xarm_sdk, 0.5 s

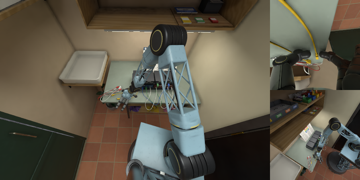R 429 493 8, -15 53 -84, -99 -14 9, 24, tips 0 -25 158, 30 125 156, 0 23 160, -30 125 157. Base. Camera 8 223 899, 53 16 -83, 28 -96 0
arm.set_servo_cartesian([428.7, 493.2, 8.5, 173.9, 32.8, -85.1])
arm.set_gripper_position(135)
arm.move_thumb(0.0, -24.9, 157.7)
arm.move_index(30.3, 125.0, 156.3)
arm.move_middle(0.0, 22.6, 160.3)
arm.move_ring(-30.3, 124.9, 156.6)
base.move(0.0, 0.0, 0.0)

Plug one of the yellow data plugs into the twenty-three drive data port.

arm.set_servo_cartesian([428.1, 498.7, 36.9, 173.9, 32.8, -85.2])
arm.set_gripper_position(132)
arm.move_thumb(0.0, -24.0, 158.4)
arm.move_index(30.3, 124.9, 156.4)
arm.move_middle(0.0, 23.0, 160.4)
arm.move_ring(-30.3, 124.2, 157.3)
